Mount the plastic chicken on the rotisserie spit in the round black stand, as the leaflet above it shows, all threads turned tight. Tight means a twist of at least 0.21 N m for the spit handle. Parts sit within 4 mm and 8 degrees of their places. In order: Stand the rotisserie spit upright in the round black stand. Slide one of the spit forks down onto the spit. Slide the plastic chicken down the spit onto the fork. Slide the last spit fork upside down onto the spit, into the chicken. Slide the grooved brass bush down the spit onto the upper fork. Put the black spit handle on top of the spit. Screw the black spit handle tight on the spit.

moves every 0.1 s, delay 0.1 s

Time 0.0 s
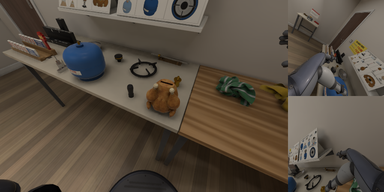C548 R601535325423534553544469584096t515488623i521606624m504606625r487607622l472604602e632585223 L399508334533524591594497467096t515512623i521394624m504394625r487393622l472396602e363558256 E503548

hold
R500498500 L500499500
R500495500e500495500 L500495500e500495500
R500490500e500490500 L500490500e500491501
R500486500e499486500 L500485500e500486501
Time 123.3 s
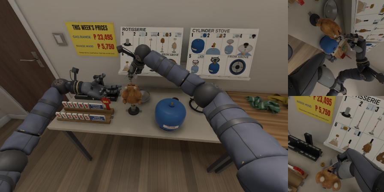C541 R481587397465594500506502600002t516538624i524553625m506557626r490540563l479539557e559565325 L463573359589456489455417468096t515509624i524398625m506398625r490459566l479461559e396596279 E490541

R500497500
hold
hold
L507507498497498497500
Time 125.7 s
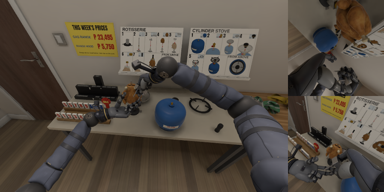C541 R495589358466593490480503598002t516538624i524553625m506557625r490540563l479539557e590573316 L487595356570432524437426474094t515508624i524399625m506399625r490459566l479461559e408620263 E490541

L515484505
L515483505499500501500t500499500i500501500m500501500
L514485504499500501500
L511487503t500498500i500501500
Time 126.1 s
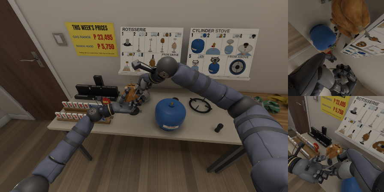C541 R495589358466593490480503598002t516538624i524553625m506557625r490540563l479539557e589573316 L493588358571434525439425475092t515507624i524400625m506399625r490459566l479461559e409617268 E490541

L509490503i500501500m500501500
L507493503
L504496501m500501500
hold
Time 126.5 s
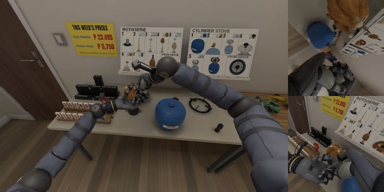C541 R495589358466593490480503598002t516539624i524553625m506557625r490540563l479539557e589573316 L496585359571434525439425475090t515505624i524401625m506400625r490459566l479461559e410615271 E490541

hold
L500500500t500495500i500505500m500505500
Lt500494500i500506500
Li500505500m500505500
Lt500495500i500505500m500505500
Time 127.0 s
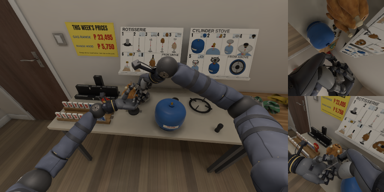C541 R495589358466593490480503598002t516539624i524553625m506557625r490540563l479539557e590573316 L496585359571434525439425475080t515500624i524406625m506405625r490459566l479461559e410615271 E490541

Lt500494500i500505500m500505500
Lt500494500i500505500m500505500
Lt500495500i500505500m500505500
Lt500499500i500501500m500501500
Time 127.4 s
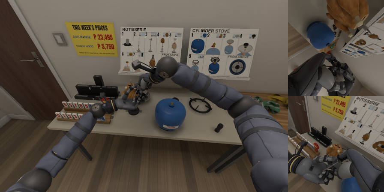C541 R495589358466593490480503598002t516538624i524553625m506557625r490540563l479539557e590573316 L496585359571434525439425475070t515495624i524411625m506410625r490459566l479461559e410615271 E490541

Lt500492500i500504500m500503500r500500499
Lt500485500i499507501m500506500r500500497l500500498
Lt501481499i499509500m500509499l501500497
Li499510500r500500497
Lt501482499i500511500m500510499r500500497l501499497
hold
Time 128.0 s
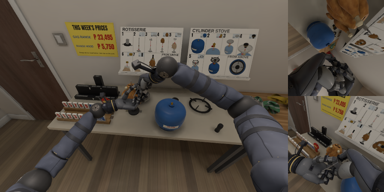C541 R495589358466593491480503598002t516538624i524553625m506557625r490540563l479539557e590573316 L496585359571434525439425475067t515493624i524411625m506411625r490460563l480461557e410615271 E490541

Lr500500497l500500498
Li499510500r500500497l500500498
Rt500501500
Rt500499500i500501500m500501500 Lr500499497l500499498
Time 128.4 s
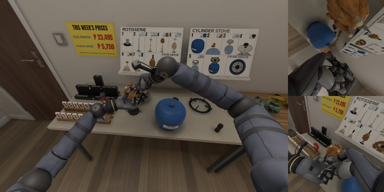C541 R495589358466593491480503598002t516538624i524553625m506557625r490540563l479539557e590573316 L496585359571434525439425475067t515493624i524412625m507411625r491460560l479461554e410615271 E490541

Rt500498500i500503500m500502500
Rt500496500i500504500m500504500
Rt500495500i500505500m500505500 Lr499499498l500499499
Rt500488500i500514500m500512500r500500501l500500501
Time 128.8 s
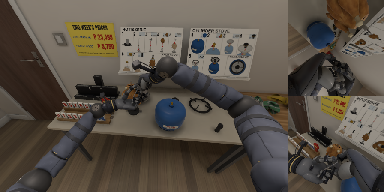C541 R495589358466593491480503598009t516535625i524557625m506561625r490540563l479539557e590573316 L496585359571434525439425475067t515493624i524412625m507411625r490459557l479460552e410615271 E490541

Rt500482500i500520500m500518500r500500502l500500502
Rm500513501
Rt500489500r500500502
Rm500501500
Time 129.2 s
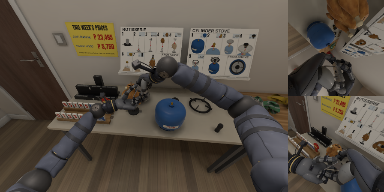C541 R495589358466593491480503598044t515518625i524576625m507577626r490540565l479539559e590573316 L496585359571434525439425475067t515493624i524412625m507411625r490458556l478459551e410615271 E490541

Rt500498500
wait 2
Rt500497500i500503500m500503500
R501496501
R503492503i500503500m500503500
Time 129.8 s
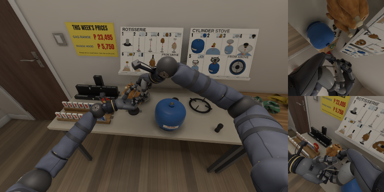C541 R495588358466593490480503598050t515514625i524579625m507579625r490540566l479539559e590573316 L496585359571434525439425475067t515493624i524412625m507411625r490458556l478459551e410615271 E490541

R505486504
R507481503t500501500i500499500m500499500
R508476502i500499500m500499500
R508476502
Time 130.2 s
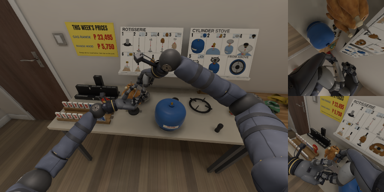C541 R498580359465593491480503598051t515514625i524579625m507579625r490540566l479539559e590569317 L496585359571434525439425475067t515493624i524412625m507411625r490458556l478459551e410615271 E490541

R506485501
hold
hold
R499500500
L500501498
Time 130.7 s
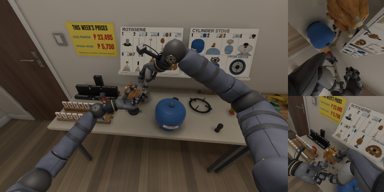C541 R500577360466593491480503598050t515514625i524579625m507579625r490540566l479539559e590567317 L496585359571434525439425475067t515493624i524412625m507411625r490458556l478459551e410615271 E490541

L503508491497503501500
R501501499 L507516482494506503500
R506508494497501505500 L511524472491509504500
R511516488493502510500t500501500 L514530465489511505500
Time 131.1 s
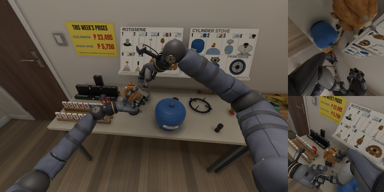C541 R500577359465593490480503598050t515514625i524579625m507579625r490540566l479539559e592569316 L498590354574437524440422483067t515493624i524412625m507411625r490458556l478459551e407616268 E490541

R515521485490502513500e530519479 L516534462487512505500
R516522484490503515500 L516534461487513505500
R516523484489503515500 L515534462488513505500
R515523484489502515500t500501500 L515534462488513505500
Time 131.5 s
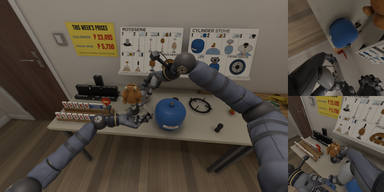C541 R505586353446582480482513598050t515515625i524579625m507579625r490540566l479539559e605577306 L505605337582447521445417509067t515493624i524412625m507411625r490458556l478459551e404617264 E490541

R515523484489502515500i500499500m500499500 L514533464488512505500e497500497
R516524483490503515500 L513529467489511505500
R516524483490503515500t499500500 L510522476492508504500
R515523483489503515500t500501500 L507514484495506502500
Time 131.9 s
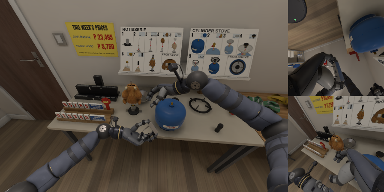C541 R511595345429564471482524595048t516515625i524579625m507579625r490540566l479539559e617583291 L511619322589457515454417531067t515493624i524412625m507411625r490458556l478459551e403617262 E490541

R514524483489502515500t499500500 L503507492497503501500
R514525483489502514500
R514524483489502514500 L500500500
R514524482490503515500i500499500m500499500
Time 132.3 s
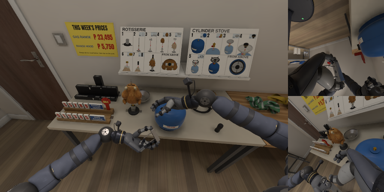C541 R517605337416541465479535591048t515516625i524578625m507578625r490540566l479539559e625584278 L512622319590458513456418536067t515493624i524412625m507411625r490458556l478459551e403617262 E490541

R515525482490503515500 Lt502482499m499509499r500499500l500499500
R515525483489503515500
R514525483489502515500
R513524483490502514500
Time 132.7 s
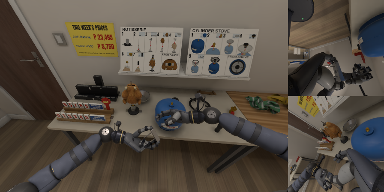C541 R523614330408516464474543586047t515516625i524578625m507578625r490540566l479539559e628587266 L512622319590458513457417536067t516493624i524412625m506411625r490457556l478458551e403617262 E490541

R511520485491502512500
R508515488493502509500
R504508493497501505500
R501502498499500502500
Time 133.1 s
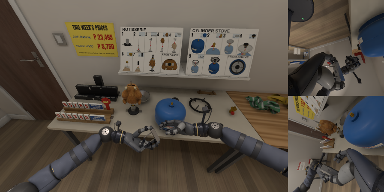C541 R527622324406497467470548582047t515516625i524578625m507578625r490540566l479539559e627592258 L512622319590458513457417536067t516493624i524412625m506411625r490457556l478458551e403617262 E490541

hold
R499500500
Lt500481499
hold
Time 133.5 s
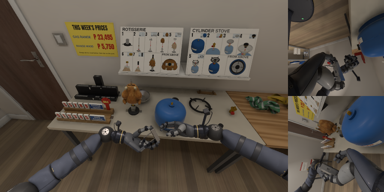C541 R527622324406496467469548582047t515516625i524578625m507578625r490540566l479539559e627593258 L512622319590458513457417536067t516493625i524412625m506411625r490457556l478458551e403617262 E490541

hold
R499500499
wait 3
R490498496
R480497492t500501500
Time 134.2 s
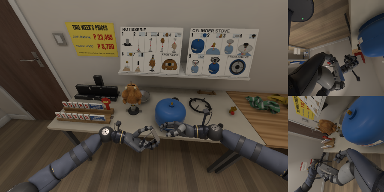C541 R525621323406496467469548582047t515516625i524578625m507578625r490540566l479539559e627593258 L512622319590458513457417536067t516493625i524412625m506411625r490457556l478458551e403617262 E490541

R477498491t501506499i500497500m500497500r500500499 Lt499482499
R480499493499500499500t500503500r499500500e498499509
R485499495t500504500m500498500e499498509
R490499496t501509499i499495499m500495499r500500498l500500498e499500505
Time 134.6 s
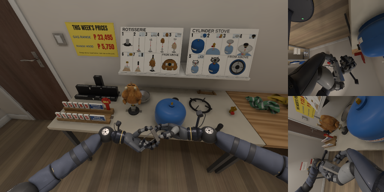C541 R517621321406496467469549581041t515519624i524575625m506575625r490540566l479539559e626594262 L512622319590458513456417536067t515493624i524412625m506411625r490457556l478458551e404617262 E490541

R495500497t500503500i500498500m500499500r501500500l500500501e499501502
R498499499t500498500r500500501l500500501
Ri500501501
Rt500503500i500497500m500496500
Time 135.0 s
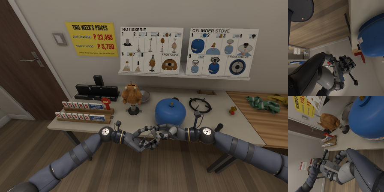C541 R515621320406496467469549581038t515521624i524573625m507574625r490540566l479539560e626594262 L512622319590458513456417536067t515493624i524412625m506411625r490457556l478458551e404617262 E490541

Rt500504500i500495500
Rt500505500i500494500m500495500
Rt500504500i500495500m500496500
Ri500495500m500496500
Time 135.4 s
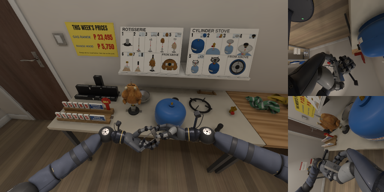C541 R515621320406496467469549581027t515526624i524567626m506568625r490540566l478539560e626594262 L512622319590458513457417536067t515493624i524412625m506411625r490457556l478458551e403617262 E490541

Rt500503500i500495500m500496500
Rt500504500i500495500m500496500
Ri500499500m500496500
Rt500501500m500495500 Lt502482499
Rt500504499i499496499m500499499r500500499
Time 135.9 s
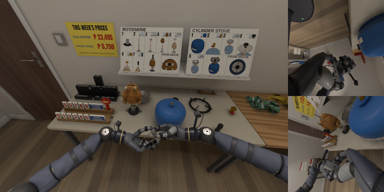C541 R515621320406496467469549581020t515529625i524564626m507563626r490540566l478539560e626594262 L512622319590458513457417536067t514493624i524412625m506411625r490457556l478458551e403617262 E490541

Rt501511497i499492498m499496498r500500497l501500498
Rt501518494i499489496m499493496l501500497
Rm499492497r500500497
Rt501517495i498489497m500491497r500500497l501500497
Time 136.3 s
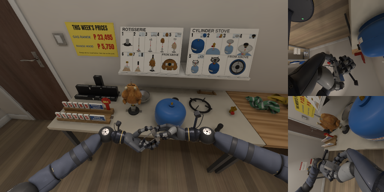C541 R515621320406496467469549581017t515531624i524562625m506563625r490540563l479539557e625594262 L512622319590458513457417536067t515493624i524412625m506411625r490457556l478458551e403617262 E490541

Rr500500497
Rm500492497r500500497l500500498
Rr500501497l500500498
Lt502486500i499507500m500507500
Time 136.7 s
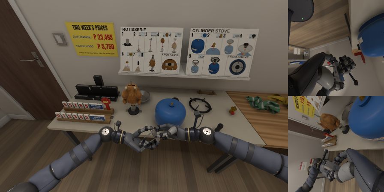C541 R515621320406496467469549581017t515531624i524562626m506563625r490540560l479539554e625594262 L512622319590458513457417536067t515493624i524412625m506411625r490457556l478458551e403617262 E490541

Rr500501497l500501498 Lt501495500i500502500m500502500
Lt500501500i500499500m500499500
Lt500502500i500498500m500498500
Rr500501499l500501498 Lt500503500i500497500m500497500
